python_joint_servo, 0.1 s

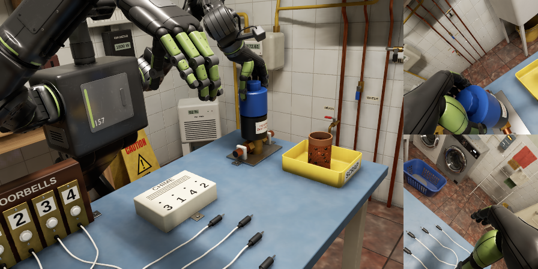R joints 110 30 -63 70 -110 101 -146, 577 -203 322, 0 0 -100, 100 0 0, 96, tips 15 -12 123, 21 106 124, 4 106 125, -13 107 122, -28 104 102. L joints 141 23 -130 97 109 -101 133, 461 219 190, 0 0 -100, -14 -99 0, 72, tips 16 -4 125, 21 -91 125, 4 -91 125, -13 -86 122, -27 -87 109. Torso joints 284. Base. Camera 888 -551 430, -59 72 -38, 80 60 -9
right.servo_j([1.923, 0.528, -1.102, 1.220, -1.923, 1.771, -2.546])
right.gripper.move(0.096)
right.move_thumb(0.015, -0.012, 0.123)
right.move_index(0.021, 0.106, 0.124)
right.move_middle(0.004, 0.106, 0.125)
right.move_ring(-0.013, 0.107, 0.122)
right.move_little(-0.028, 0.104, 0.102)
left.servo_j([2.465, 0.405, -2.270, 1.688, 1.898, -1.768, 2.325])
left.gripper.move(0.072)
left.move_thumb(0.016, -0.004, 0.125)
left.move_index(0.021, -0.091, 0.125)
left.move_middle(0.004, -0.091, 0.125)
left.move_ring(-0.013, -0.086, 0.122)
left.move_little(-0.027, -0.087, 0.109)
torso.move(0.284)
base.move(0.000, 0.000, 0.000)

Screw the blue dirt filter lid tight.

right.servo_j([1.921, 0.528, -1.103, 1.221, -1.924, 1.770, -2.545])
left.servo_j([2.515, 0.560, -2.221, 1.894, 1.697, -1.596, 1.989])
left.gripper.move(0.057)
left.move_thumb(0.016, -0.034, 0.122)
left.move_index(0.021, -0.073, 0.125)
left.move_middle(0.004, -0.081, 0.124)
left.move_ring(-0.013, -0.085, 0.122)
left.move_little(-0.027, -0.088, 0.110)
